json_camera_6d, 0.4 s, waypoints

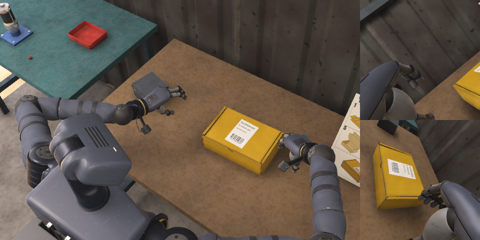R 355 122 1423, 5 51 86, -32 -81 50, 76, tips 15 1 124, 21 92 126, 4 92 126, -13 93 122, -27 90 109. L -10 -57 1583, 60 17 78, -57 78 26, 57, tips 15 -10 124, 24 -83 126, 7 -83 125, -10 -40 66, -21 -39 60. Base. Camera 1370, -9 -63 -77
{"right": {"position": [0.355, 0.122, 1.423], "rotation": [-0.948, 0.294, -0.124, -0.315, -0.809, 0.496], "gripper": 0.076, "thumb": [0.015, 0.001, 0.124], "index": [0.021, 0.092, 0.126], "middle": [0.004, 0.092, 0.126], "ring": [-0.013, 0.093, 0.122], "little": [-0.027, 0.090, 0.109]}, "left": {"position": [-0.010, -0.057, 1.583], "rotation": [0.565, 0.601, -0.565, -0.568, 0.780, 0.261], "gripper": 0.057, "thumb": [0.015, -0.010, 0.124], "index": [0.024, -0.083, 0.126], "middle": [0.007, -0.083, 0.125], "ring": [-0.010, -0.040, 0.066], "little": [-0.021, -0.039, 0.060]}, "base": [0.000, 0.000, 0.000]}

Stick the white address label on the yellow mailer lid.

{"right": {"position": [0.385, 0.137, 1.396], "rotation": [-0.940, 0.307, -0.146, -0.339, -0.807, 0.484], "gripper": 0.076, "thumb": [0.015, 0.000, 0.124], "index": [0.021, 0.092, 0.126], "middle": [0.004, 0.092, 0.126], "ring": [-0.013, 0.093, 0.122], "little": [-0.028, 0.094, 0.107]}, "left": {"position": [-0.015, -0.059, 1.583], "rotation": [0.565, 0.600, -0.566, -0.568, 0.780, 0.261], "gripper": 0.057, "thumb": [0.015, -0.011, 0.125], "index": [0.024, -0.083, 0.126], "middle": [0.007, -0.083, 0.125], "ring": [-0.010, -0.040, 0.066], "little": [-0.021, -0.039, 0.059]}, "base": [0.000, 0.000, 0.000]}
